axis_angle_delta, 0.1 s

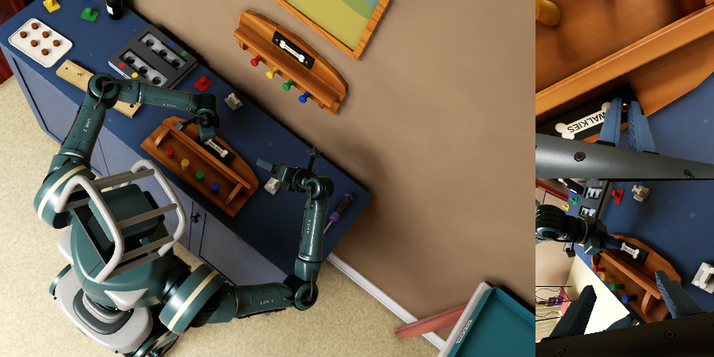R 511 -121 218, 9 78 -62, 59 -54 -59, 75. L 525 142 37, 1 -1 -100, 63 78 0, 10. Base. Camera -149 -333 1671, 39 12 -91, 61 -78 16

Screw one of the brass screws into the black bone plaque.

right position: 0.0 0.0 0.0
left position: -0.1 0.0 0.1; gripper: 2.5
base: 0.0 0.0 0.0
